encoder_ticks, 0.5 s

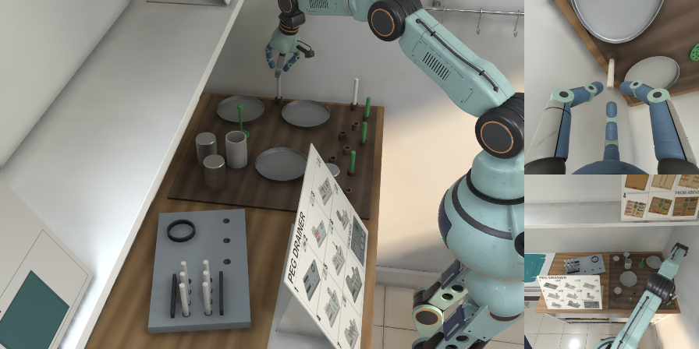R joints 37 55 48 4 57 -70, 588 -444 141, 21 -15 -97, 84 53 10, 30, tips 0 -23 147, 20 11 147, -21 12 147. Torso joints 310. Base. Camera 318 1270 1148, 15 -76 -64, -98 -17 -2
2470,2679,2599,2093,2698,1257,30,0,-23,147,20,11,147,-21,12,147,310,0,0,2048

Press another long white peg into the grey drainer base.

2471,2697,2615,2095,2664,1253,0,0,-6,143,2,1,141,-3,2,141,310,0,0,2048
